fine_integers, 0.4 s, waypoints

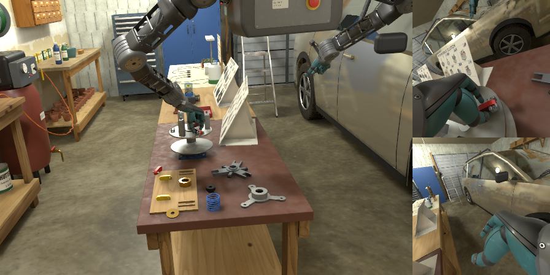R 503 -391 319, 57 35 -74, 53 -85 0, 26, tips 15 18 125, 15 76 126, 6 43 74, -10 41 66. L 434 208 140, 4 -3 -100, -45 89 -4, 12, tips 16 -27 124, 16 -65 126, 7 -44 67, -10 -41 60. Base. Camera -1190 549 704, 91 -21 -34, -25 -97 -6
50300,-39147,31900,-26566,-7601,-10158,2613,1525,1835,12471,1507,7571,12569,628,4324,7378,-998,4051,6572,43376,20835,13999,-7164,30282,-563,1220,1561,-2714,12408,1621,-6496,12556,659,-4371,6692,-988,-4122,6014,0,0,0

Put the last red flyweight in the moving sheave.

50333,-39188,31956,-26567,-7601,-10159,2679,1532,1758,12456,1504,7591,12564,627,4322,7323,-1001,4068,6565,43345,20783,16968,-7023,30319,-557,1021,1462,-2829,12406,1604,-6571,12555,661,-4179,7189,-988,-4073,6502,-39,8,0
